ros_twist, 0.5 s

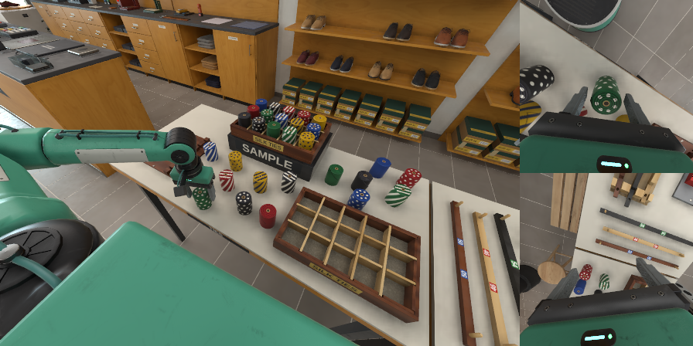R 703 -421 263, 0 1 -100, -92 -40 0, 110. L 372 368 54, 1 0 -100, -29 96 0, 70. Base. Camera 126 35 564, 61 29 -74, 43 -90 0

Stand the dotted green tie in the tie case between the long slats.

right_twist: {linear: {x: 0.000, y: 0.000, z: 0.000}, angular: {x: 0.00, y: 0.00, z: 0.00}}
right_gripper: {position: 0.110}
left_twist: {linear: {x: -0.001, y: 0.001, z: 0.012}, angular: {x: 0.00, y: 0.00, z: 0.00}}
left_gripper: {position: 0.040}
cmd_vel: {linear: {x: 0.000, y: 0.000}, angular: {z: 0.000}}
